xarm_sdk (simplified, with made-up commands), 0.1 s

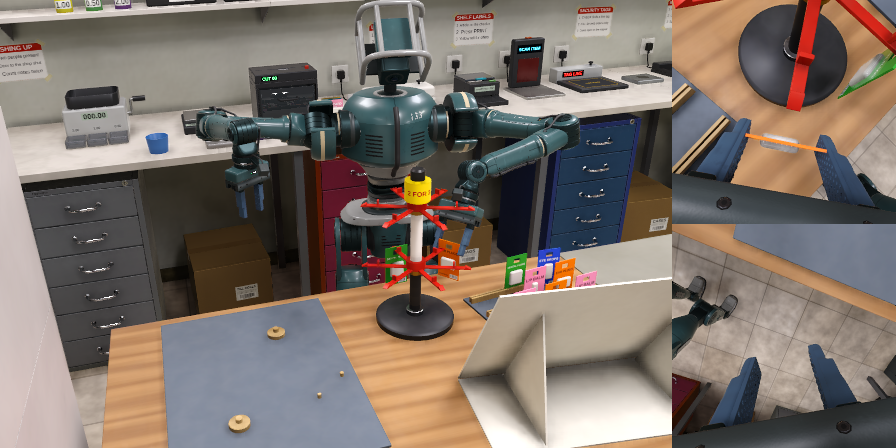R 379 -422 248, -1 1 -100, 70 -72 -1, 46. L 456 84 134, 38 -36 -85, -70 -72 -1, 62. Base. Camera 1918 -321 907, -90 7 -42, 9 100 -3
right.set_servo_cartesian([378.6, -422.2, 248.1, -179.4, 0.0, 44.3])
right.set_gripper_position(358)
left.set_servo_cartesian([456.1, 83.8, 134.4, -179.4, -31.5, -44.5])
left.set_gripper_position(478)
base.move(0.0, 0.0, 0.0)

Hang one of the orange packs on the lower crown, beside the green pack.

right.set_servo_cartesian([378.6, -422.5, 248.0, -179.4, 0.0, 44.3])
left.set_servo_cartesian([469.5, 69.0, 143.0, -179.3, -31.5, -44.5])
left.set_gripper_position(467)
